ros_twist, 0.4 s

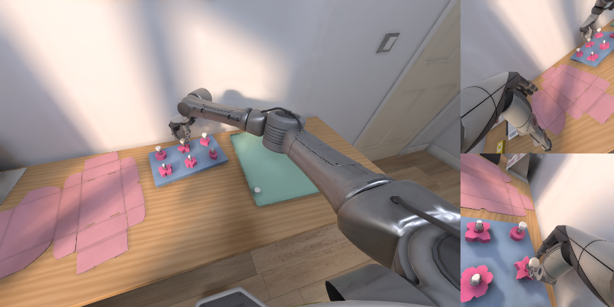R 787 39 81, 0 0 -100, 49 87 0, 10, tips 15 32 134, 17 67 135, 7 49 68, -11 46 60. L 380 501 325, 0 0 -100, -100 0 0, 104, tips 9 10 133, 25 -112 135, 7 -113 135, -11 -113 131. Base. Head -15 44. Camera 134 -18 596, 69 -18 -70, -26 -97 0

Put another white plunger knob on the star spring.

right_twist: {linear: {x: 0.000, y: 0.001, z: -0.004}, angular: {x: 0.00, y: 0.00, z: 0.00}}
right_gripper: {position: 0.008}
right_thumb: {thumb_x: -0.002, thumb_y: -0.022, thumb_z: 0.005}
right_index: {index_x: -0.003, index_y: 0.018, index_z: 0.006}
right_middle: {middle_x: 0.000, middle_y: 0.000, middle_z: 0.000}
right_ring: {ring_x: 0.000, ring_y: 0.000, ring_z: 0.000}
left_twist: {linear: {x: 0.000, y: 0.000, z: 0.000}, angular: {x: 0.00, y: 0.00, z: 0.00}}
left_gripper: {position: 0.104}
left_thumb: {thumb_x: 0.000, thumb_y: 0.000, thumb_z: 0.000}
left_index: {index_x: 0.000, index_y: 0.000, index_z: 0.000}
left_middle: {middle_x: 0.000, middle_y: 0.000, middle_z: 0.000}
left_ring: {ring_x: 0.000, ring_y: 0.000, ring_z: 0.000}
cmd_vel: {linear: {x: 0.000, y: 0.000}, angular: {z: 0.000}}
head: {pan: 0.00, tilt: 0.00}
